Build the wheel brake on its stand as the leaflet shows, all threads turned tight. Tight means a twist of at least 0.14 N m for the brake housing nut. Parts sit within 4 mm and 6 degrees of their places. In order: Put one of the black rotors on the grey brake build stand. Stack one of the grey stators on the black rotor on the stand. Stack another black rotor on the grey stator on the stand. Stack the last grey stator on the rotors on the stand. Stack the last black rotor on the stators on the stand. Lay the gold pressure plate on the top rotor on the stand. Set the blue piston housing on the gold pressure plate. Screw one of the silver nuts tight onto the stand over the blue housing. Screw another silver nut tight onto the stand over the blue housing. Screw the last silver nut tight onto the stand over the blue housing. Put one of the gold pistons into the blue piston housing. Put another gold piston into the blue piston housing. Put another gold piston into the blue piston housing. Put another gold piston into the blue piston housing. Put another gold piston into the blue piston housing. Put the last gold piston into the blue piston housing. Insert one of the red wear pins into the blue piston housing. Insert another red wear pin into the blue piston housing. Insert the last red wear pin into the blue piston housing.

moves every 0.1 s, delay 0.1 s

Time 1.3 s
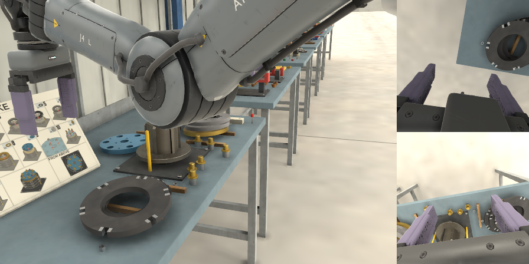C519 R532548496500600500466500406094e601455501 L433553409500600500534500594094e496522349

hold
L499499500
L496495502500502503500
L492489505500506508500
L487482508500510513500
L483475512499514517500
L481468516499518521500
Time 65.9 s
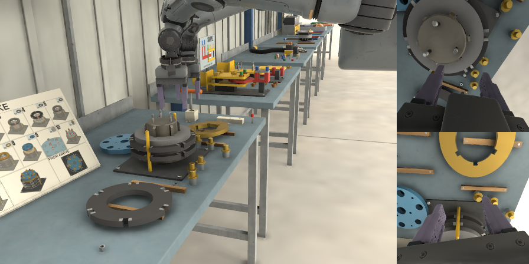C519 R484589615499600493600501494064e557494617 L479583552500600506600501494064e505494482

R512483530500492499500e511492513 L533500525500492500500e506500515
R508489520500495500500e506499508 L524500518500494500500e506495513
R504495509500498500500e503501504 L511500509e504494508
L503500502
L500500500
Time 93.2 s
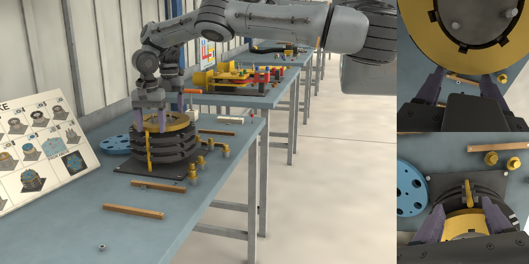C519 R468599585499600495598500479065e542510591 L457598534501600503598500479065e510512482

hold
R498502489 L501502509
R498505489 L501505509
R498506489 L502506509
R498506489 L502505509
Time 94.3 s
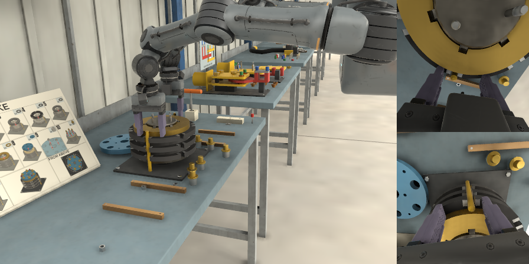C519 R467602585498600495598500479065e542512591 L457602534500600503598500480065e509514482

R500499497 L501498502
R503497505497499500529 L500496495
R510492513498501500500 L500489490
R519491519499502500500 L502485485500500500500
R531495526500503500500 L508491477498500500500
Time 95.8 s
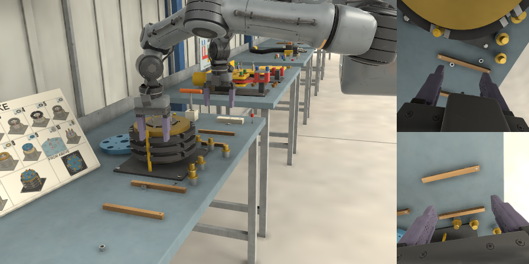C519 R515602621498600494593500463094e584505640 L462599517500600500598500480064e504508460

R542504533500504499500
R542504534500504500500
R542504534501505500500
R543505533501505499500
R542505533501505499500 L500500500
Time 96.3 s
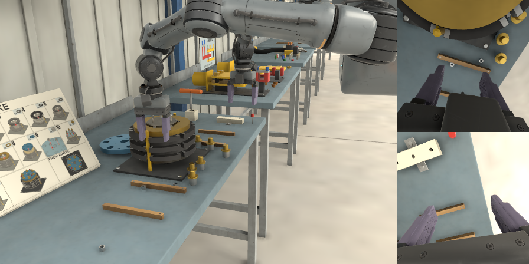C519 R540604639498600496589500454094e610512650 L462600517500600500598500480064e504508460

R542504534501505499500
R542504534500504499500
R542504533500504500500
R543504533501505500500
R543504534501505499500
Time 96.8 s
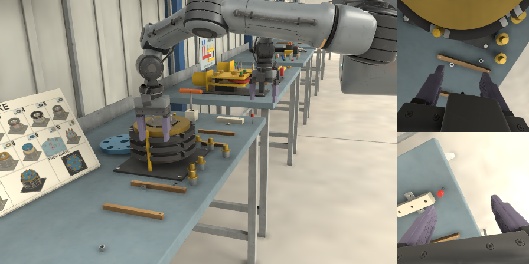C519 R567607659498600496584500446094e640523650 L462600517500600500598500480064e504508460

R542504534501505499500e532510493
R542505534501505499500e530503493
R543505534501505499500e527498492
R543504534501505499500e523494493
R541503534501504500500e519491494
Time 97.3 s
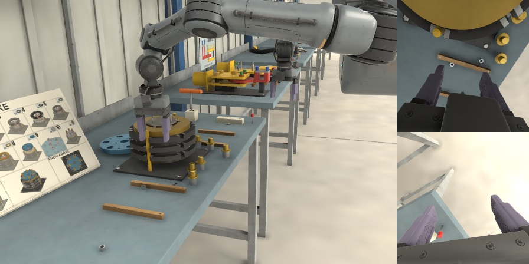C519 R589609675499600497579499439094e653526646 L462600517500600500598500480064e504508460

R541504533501504500500e515489494 Le500500501
R542504534501505500500e512485495
R543504534501505499500e507485497
R542503534501505499500e503485498
R541503533501505500500
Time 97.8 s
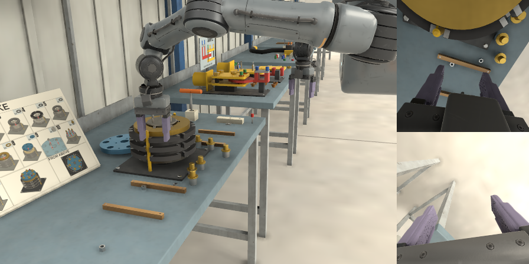C519 R616612695500600499573500431094e660518643 L462600517500600500598500480064e504508460

R541504532501504500500
R534503527501504500500
R525503520501503499500
R513502510
R504501503
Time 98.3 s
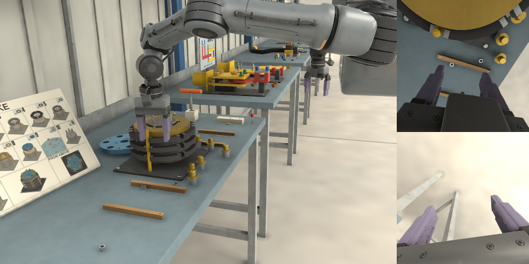C519 R634613708500600500568500426094e658517643 L462600517500600500598500480064e504508460

R500500500
hold
R500499500 Le500497502
R500496500 L500496500
R500490500e501492500 L500490500e500488500
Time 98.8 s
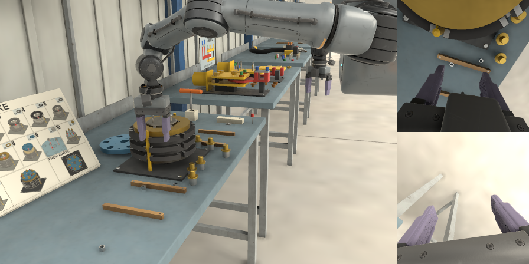C519 R635613709500600500568500426094e658517644 L462599517500600500598500480064e504508460

R500483500e501484500 L500483500e500481500
R500478500e500477500 L500477501e500477500
R500474500e501476500 L500474500e500476500
R500473500e501477499 L500473499e501475500
R500480500e500482500 L500480500e500481500
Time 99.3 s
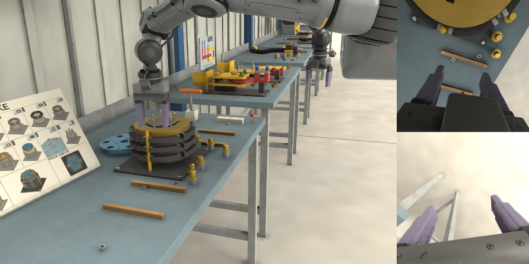C519 R635601709500600500568500426094e659508643 L462587517500600500598500480064e504497460

R500482500e500482500 L500482500e500482500
R500481500e500481500 L500481500e500481500
R500482500e500481500 L500482500e500482500
R500483500e499482500 L500483500e500483500
R500483500e500483500 L500483500e500483500
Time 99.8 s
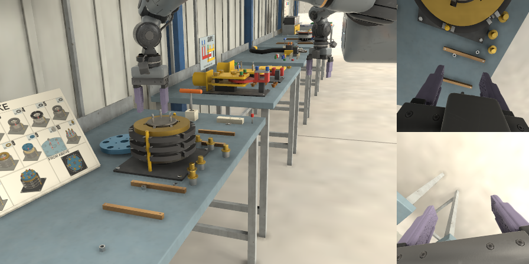C519 R635591709500600500568500426094e659497643 L462577517500600500598500480064e505486460

R499483500e500484500 L500483500e500483500
R500485500e500484500 L500484500e500484500
R500489500e499485501 L500489500e499487500
R500495500e498490501 L500495500e499492501
hold
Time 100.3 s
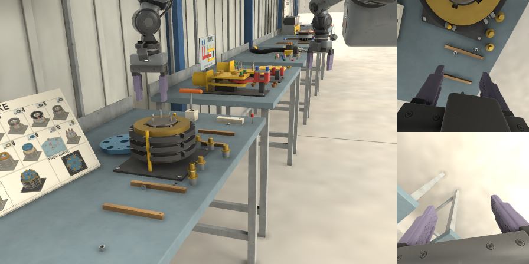C519 R635583709500600500568500426094e659488643 L462569517500600500598500480064e504478460

hold
hold
hold
hold
B500499504
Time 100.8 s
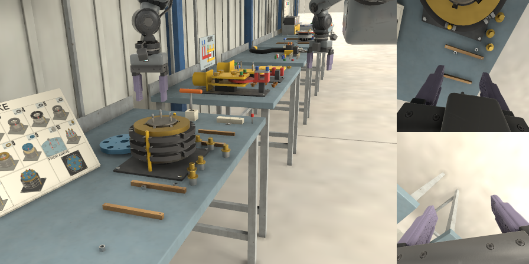C519 R635583709500600500568500426094e658487644 L462569517500600500598500480064e504477460

B500499512
B499499520
B499499528
B499498536
B499497544
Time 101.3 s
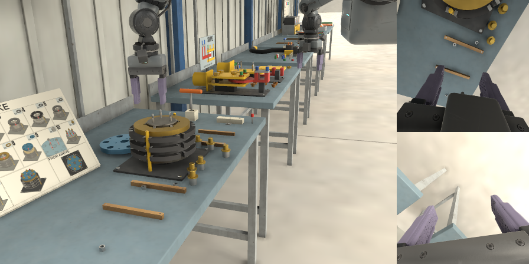C519 R621583710500600500573500432094e650487646 L462569506500600500599500487064e507477454

B499497550
B499497556
B499496562
L500500500 B498496567
B498496571
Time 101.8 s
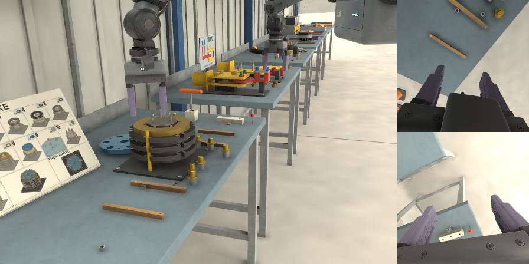C519 R572583708500600500587500451094e614487653 L467569471500600500599500511064e525477431

B498496574
B498495578
B498495579
B499495580
B499495580
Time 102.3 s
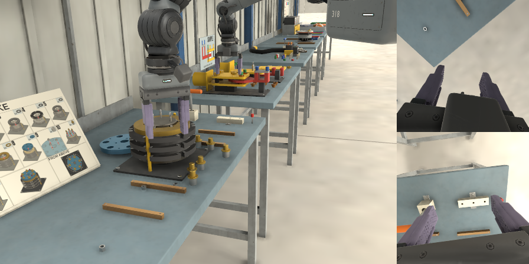C519 R521583691500600500597500476094e580487650 L483569435500600500593500537064e547477413

B498495580
B498496578
B498496575
B498496572
B499496568
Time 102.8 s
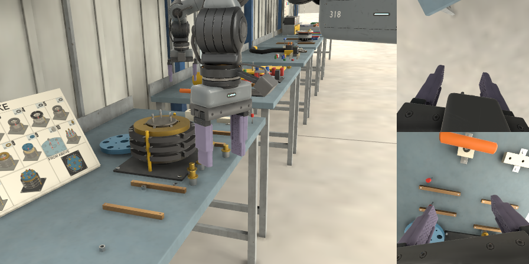C519 R471583656500600500600500506094e539487635 L511569401500600500577500564064e579477399

B499496563
B499496557
B499497551
B499498545
B499498538
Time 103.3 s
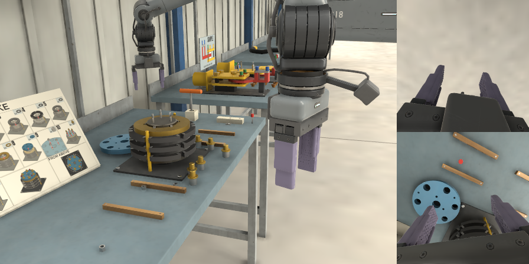C519 R441583622500600500596500529094e512487616 L538569382500600500561500579064e606477396

B499498530
B499499522
B499499513
B500499505
hold
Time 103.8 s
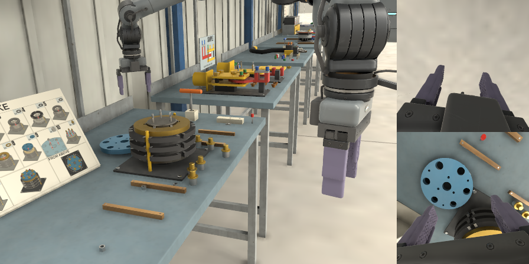C519 R432583606500600500593500537094e501487605 L551569376500600500553500585064e618477396

hold
hold
R500516499
R499532498500500499500
R499544496499500498500
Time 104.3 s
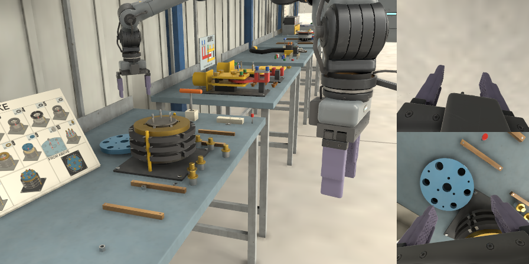C519 R432588606500600500593500537094e501488604 L550569377500600500554500584064e618477396

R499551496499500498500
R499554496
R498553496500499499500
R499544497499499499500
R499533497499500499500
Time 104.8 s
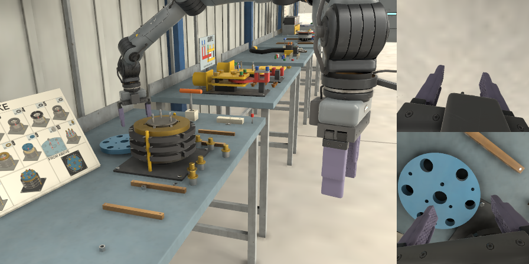C519 R431618604504600498592497538094e489501589 L550569376500600500554500584064e618477396

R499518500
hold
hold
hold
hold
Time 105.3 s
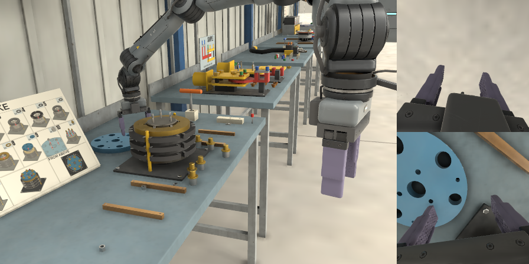C519 R431622604505600498593496538094e488505586 L550569376500600500554500584064e618477396

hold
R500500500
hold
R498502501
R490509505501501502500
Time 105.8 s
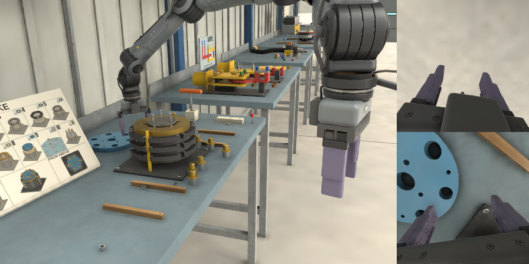C519 R431623604505600498593497538094e488505586 L550569376500600500554500584064e618477396

R484515508501501503500
R485515508501501502500
R489513506501500502500
R494511503
R498510501
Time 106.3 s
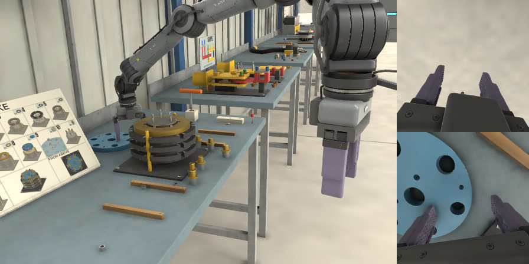C519 R424630607501600500593499537094e488518579 L550569376500600500554500584064e618477396

R500509500
R502512499
R505512498
hold
hold
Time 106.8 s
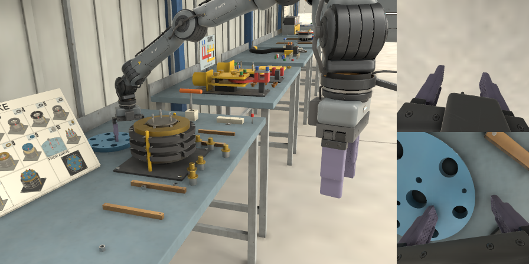C519 R422631608497600498593503538093e489521579 L550569377500600500554500584064e618477396

R508509497
R508500497502502496500
R507489497502503496500
R501479498501507496500
R496474499501512497500
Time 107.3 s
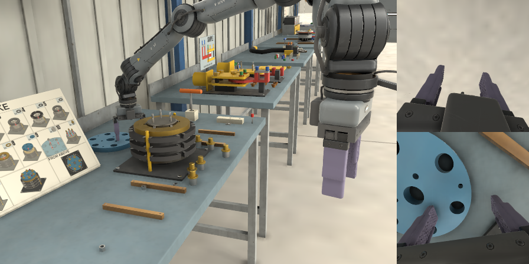C519 R424628607500600499594501535094e488517580 L550569376500600500553500584064e618477396

R496477498500515498500
R495479497500516498500
R494480497500517498500
R494480496500516499500e497492497
R494480497500516499500e497491497
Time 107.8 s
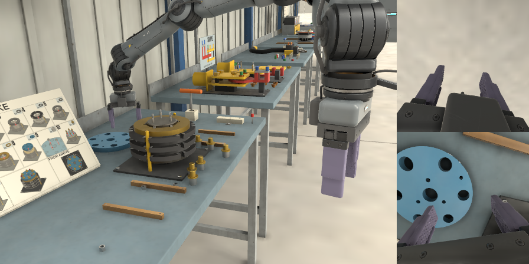C519 R420614606502600499600498502094e485510579 L550569376500600500554500584064e618477396

R494482498500515499500
R495486497500512499500
R497490498500509499500
R499495499
R500498500500501500500
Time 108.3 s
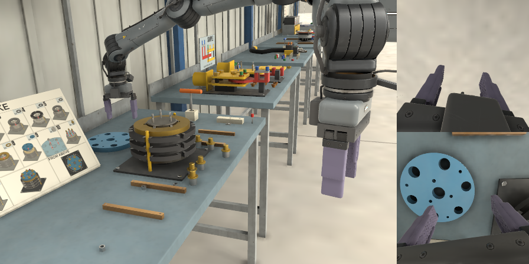C519 R418607605504600498598496482094e484509577 L550569376500600500554500584064e618477396

R500500500
hold
R500501500
R500505500e500506499 L500505500e500505500
R500513500e500513500 L500513500e500513500
R501520500e500520500 L500520500e500520500
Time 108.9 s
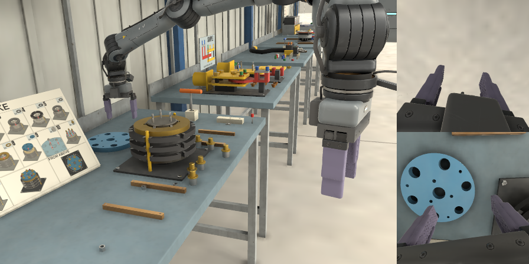C519 R418609605504600498598496482094e484511577 L550571376500600500554500584064e618480396

R500524500e500524499 L500524500e500523500
R499525500e500525498 L500525500e500524500
R500523500e500523499 L500523500e500522500
R500520500e500520500 L500520500e500520500
R500517500e500517501 L500517501e501518500
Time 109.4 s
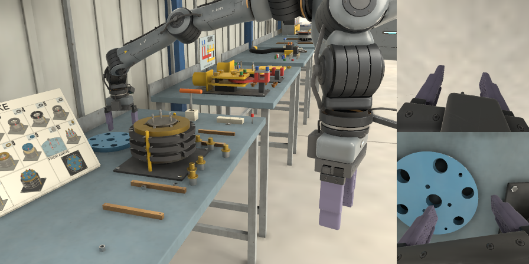C519 R418621605504600498598496482094e484522576 L550583376500600500553500584064e618490396

R500511500e499511502 L500510500e501513500
hold
hold
hold
hold
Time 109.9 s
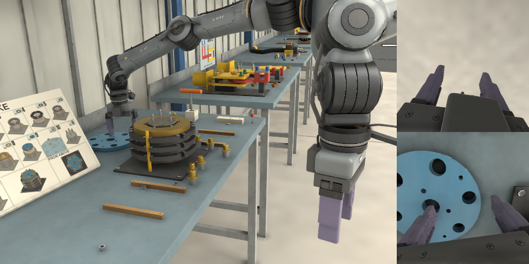C519 R418625605504600498598496482094e484527577 L550587376500600500554500584064e618495396

hold
R496505501501500502500
R493510502501499503500
R496511502
R498510501500500502500
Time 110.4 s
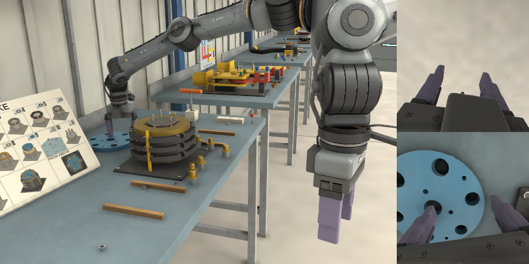C519 R416628605501600499598498483094e484529576 L550587376500600500554500584064e618495396

R498509500
R499508501
R500508500
R500508499
R500505500
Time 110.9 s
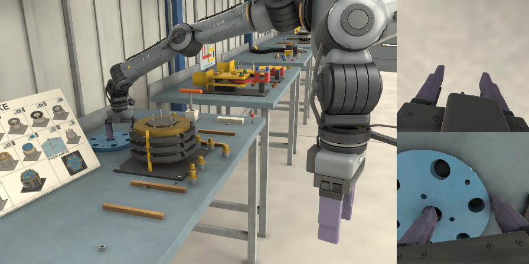C519 R416633606500600499599500483094e485533575 L550587376500600500554500584064e618495396

hold
hold
R500500500500500500483
hold
hold
hold
